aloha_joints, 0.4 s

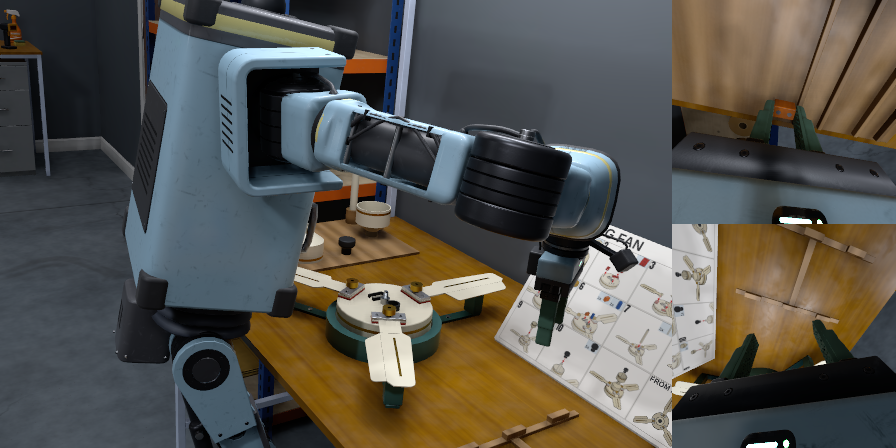R joints 103 73 -107 115 -96 77 -88, 381 -379 205, 0 0 -100, -76 -65 0, 74. L joints 82 88 -117 93 86 -44 108, 262 583 33, 0 -1 -100, -98 -20 0, 27. Torso joints 506. Base. Camera -259 -1112 668, 34 88 -34, 94 -34 6
[1.429, 1.530, -2.050, 1.628, 1.507, -0.772, 1.892, 0.24, 1.797, 1.267, -1.861, 2.011, -1.669, 1.340, -1.529, 0.67, 0.506, 0.000, 0.000, 0.000]

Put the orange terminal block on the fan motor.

[1.500, 1.618, -1.928, 1.814, 1.422, -0.980, 1.724, 0.13, 1.796, 1.266, -1.861, 2.008, -1.669, 1.340, -1.530, 0.67, 0.506, 0.000, 0.000, 0.000]
